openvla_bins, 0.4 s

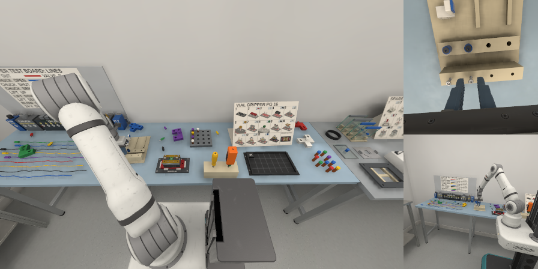R -476 109 809, 0 70 72, 100 -7 6, 21. Base. Head -90 46. Camera 738, 0 -70 -72

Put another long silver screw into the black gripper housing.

128 133 133 128 128 128 49 128 128 128 128 128
